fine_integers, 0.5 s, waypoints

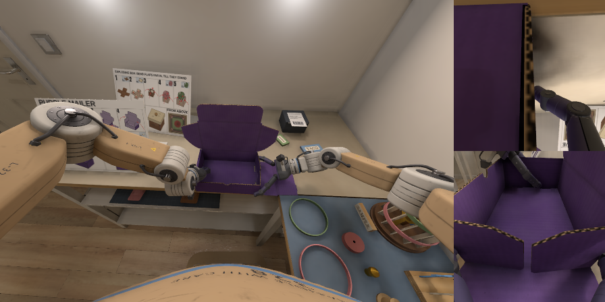R 443 -110 822, 4 91 -40, 100 -4 0, 126, tips 0 -90 136, 0 87 137. L 471 114 822, 70 -5 -71, 6 100 -1, 5, tips 0 10 146, 0 -11 145. Base. Head 0 49. Camera 100 -2 1364, 66 0 -75, 0 -100 0
44271,-11046,82158,-15444,-14839,-10104,12610,0,-8971,13556,0,8716,13745,47075,11407,82150,644,23631,-466,487,0,1010,14567,0,-1137,14519,0,0,0,0,8508

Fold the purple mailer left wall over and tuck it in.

44315,-10946,82086,-15481,-14816,-10116,12610,0,-8246,13955,0,7894,14163,47038,11336,81956,672,23389,-439,0,0,217,14237,0,-305,14176,1033,3736,-197,5,8499
